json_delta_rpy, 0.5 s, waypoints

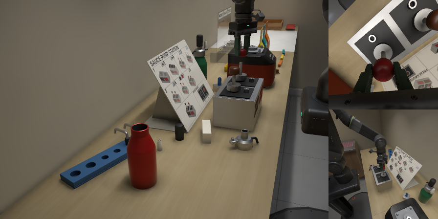R 412 -127 249, 0 0 -100, 59 81 0, 36. Base. Camera 244 1118 540, 35 -85 -40, -93 -37 -4

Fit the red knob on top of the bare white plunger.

{"arm": {"position": {"x": 0.3, "y": -0.9, "z": -12.4}, "rotation": {"roll": -0.2, "pitch": 0.0, "yaw": 0.1}, "grip": 0.00}, "base": {"forward": 0.0, "left": -0.1, "turn_left": 0.0}}
